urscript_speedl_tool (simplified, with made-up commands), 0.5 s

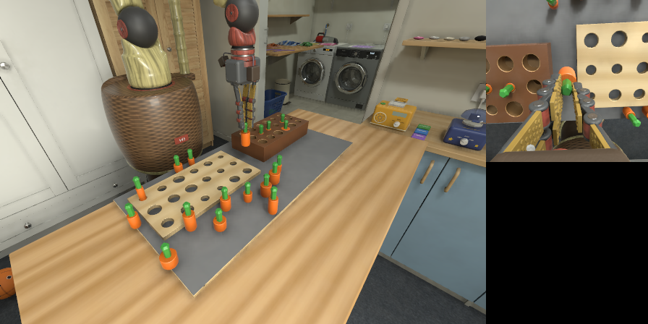R 0 267 631, 1 100 -1, -68 0 -73, 13. Camera 419, -1 55 83, 100 2 0

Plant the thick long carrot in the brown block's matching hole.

speedl(in_tool([0.014, -0.176, -0.070, 0.00, 0.00, 0.00]), a=5)
rq_move(255)
